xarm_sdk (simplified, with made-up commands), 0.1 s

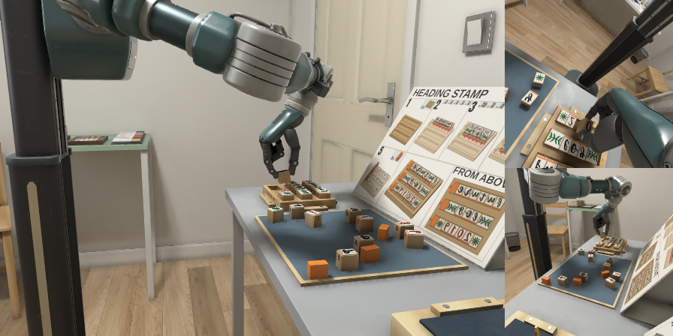R 432 -91 77, 18 -3 -98, -98 5 -18, 11, tips 15 29 124, 15 64 125, 7 45 63, -10 42 56, -22 42 51. Base. Camera 196 -936 263, 19 96 -20, 98 -19 0
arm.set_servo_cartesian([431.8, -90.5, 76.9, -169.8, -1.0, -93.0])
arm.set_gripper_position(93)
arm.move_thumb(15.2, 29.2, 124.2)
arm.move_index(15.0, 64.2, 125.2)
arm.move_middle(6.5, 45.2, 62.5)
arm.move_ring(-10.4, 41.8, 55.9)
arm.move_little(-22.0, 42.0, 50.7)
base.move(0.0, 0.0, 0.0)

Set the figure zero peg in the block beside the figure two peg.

arm.set_servo_cartesian([428.7, -88.1, 71.6, -169.9, -1.0, -89.8])
arm.set_gripper_position(0)
arm.move_thumb(17.1, 50.6, 116.9)
arm.move_index(18.3, 42.9, 117.5)
arm.move_ring(-10.1, 41.7, 56.4)
arm.move_little(-21.6, 42.0, 50.6)
base.move(0.1, 0.1, 0.0)
